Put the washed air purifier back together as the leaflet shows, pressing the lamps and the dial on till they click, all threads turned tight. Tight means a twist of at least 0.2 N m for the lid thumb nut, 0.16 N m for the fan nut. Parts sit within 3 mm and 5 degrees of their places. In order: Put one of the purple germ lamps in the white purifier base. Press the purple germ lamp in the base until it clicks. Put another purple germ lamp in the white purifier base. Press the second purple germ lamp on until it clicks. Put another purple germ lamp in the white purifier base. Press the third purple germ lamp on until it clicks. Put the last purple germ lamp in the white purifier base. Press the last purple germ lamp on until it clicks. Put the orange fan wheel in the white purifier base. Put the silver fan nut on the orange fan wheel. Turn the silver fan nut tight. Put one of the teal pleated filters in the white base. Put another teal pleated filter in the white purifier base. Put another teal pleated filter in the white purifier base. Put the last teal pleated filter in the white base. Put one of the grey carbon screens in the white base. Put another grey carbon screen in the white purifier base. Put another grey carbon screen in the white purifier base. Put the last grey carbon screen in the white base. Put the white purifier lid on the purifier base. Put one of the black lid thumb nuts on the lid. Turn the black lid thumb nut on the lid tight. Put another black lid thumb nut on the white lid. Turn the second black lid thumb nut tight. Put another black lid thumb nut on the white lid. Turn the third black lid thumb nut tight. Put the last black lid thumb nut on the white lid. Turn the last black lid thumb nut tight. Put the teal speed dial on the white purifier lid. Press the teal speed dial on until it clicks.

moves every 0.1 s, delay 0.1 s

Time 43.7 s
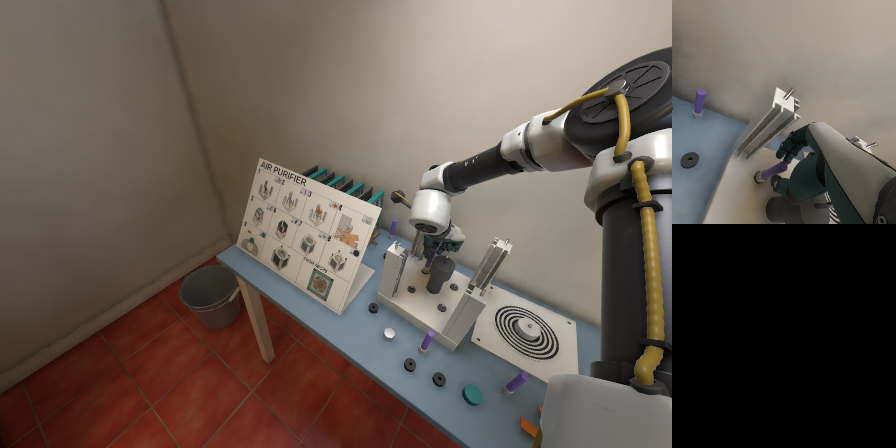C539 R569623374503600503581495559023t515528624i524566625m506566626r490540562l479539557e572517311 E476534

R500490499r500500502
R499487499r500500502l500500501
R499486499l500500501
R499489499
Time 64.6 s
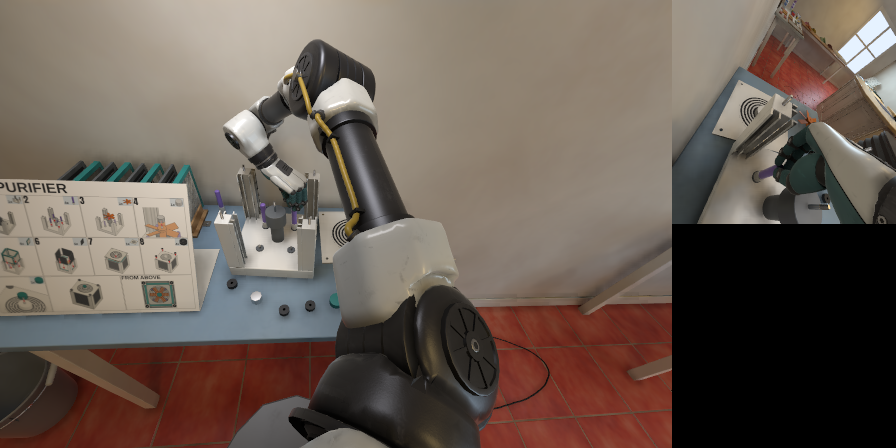C545 R479619388502600498597498477000t516539624i521554624m503554625r490540566l479539559e499530347 E436542

R500499500500500500500t497501499i499495499m501497497
R501499500t496502499i499493498m501496496
Rt496504499i499492498m500493495
R500500498500500500500t498506499i499492498m500489494
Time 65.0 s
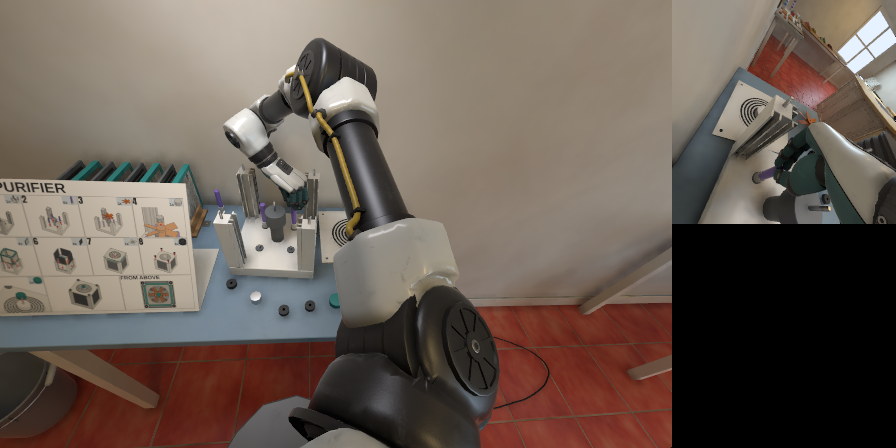C545 R480618388502600497597498477002t514537625i521552624m504556625r490540566l479539559e500530346 E436542

R500500497t499508498i499492497m501486492
Rt500510497i500494496m502483491
Rt499503499i501501499m500497499
R500496497t499502500m500499500
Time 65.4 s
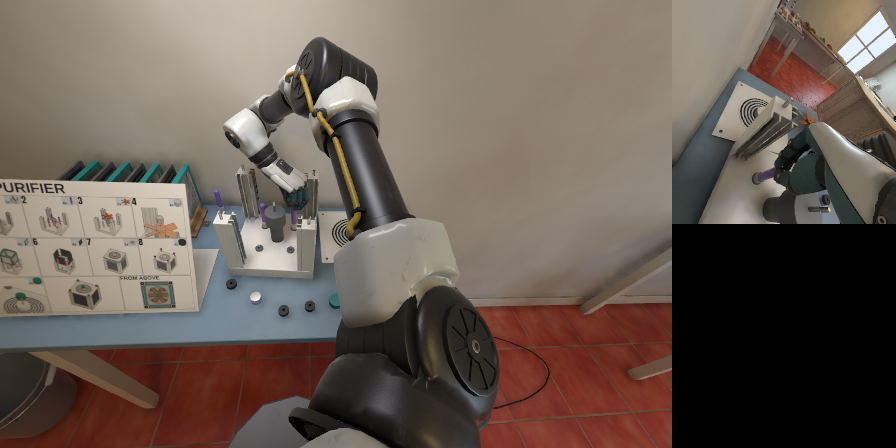C545 R480618388502600497597497477001t514537625i521551624m503554624r490540566l479539559e500529346 E436542

R501490497t499500500i499500501m501502501
R503481494t499497500i499501501m500504500
R504473489t501491500i499509501m500510501
R508473478t501484499i501518500m501517500
